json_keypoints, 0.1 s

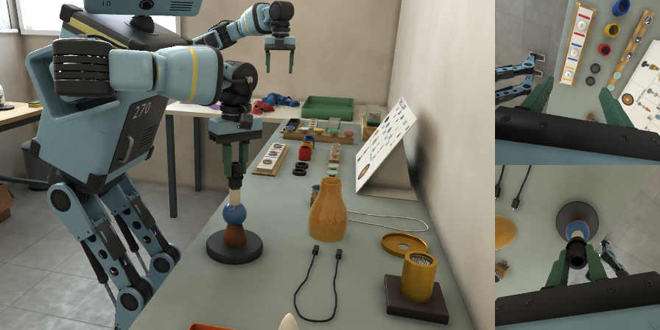R 463 -274 209, 0 0 -100, -72 -70 0, 27. L 426 432 361, 1 0 -100, 100 8 1, 74. Base. Camera 709 -1115 529, -24 91 -33, 97 26 2
{"right": {"points": [462.6, -273.8, 329.2, 479.4, -257.4, 209.2, 445.6, -290.3, 209.2]}, "left": {"points": [424.5, 432.1, 481.4, 472.6, 435.3, 361.8, 378.6, 428.2, 361.0]}, "base": [0.0, 0.0, 0.000]}

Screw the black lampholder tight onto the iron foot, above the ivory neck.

{"right": {"points": [463.0, -274.9, 328.2, 472.5, -272.2, 208.2, 453.2, -277.5, 208.3]}, "left": {"points": [425.4, 431.5, 481.2, 473.4, 434.7, 361.5, 379.4, 427.6, 360.8]}, "base": [-0.1, 0.0, 0.000]}
